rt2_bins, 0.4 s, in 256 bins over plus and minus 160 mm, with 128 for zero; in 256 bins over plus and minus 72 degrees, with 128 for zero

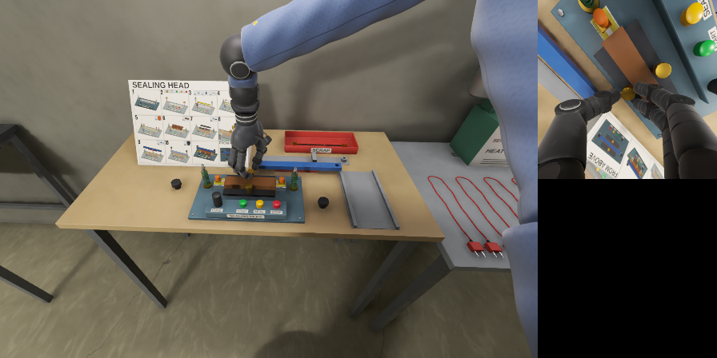R 727 13 63, -1 0 -100, -69 72 1, 20, tips 0 -23 176, 15 19 178, -15 21 177. Base. Head -4 43. Camera 139 -9 573, 72 -5 -69, -7 -100 0

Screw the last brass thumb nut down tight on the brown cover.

0 129 130 128 128 127 203 222 128 128 128 128 128 128 128 128 128 128 128 128 128 128
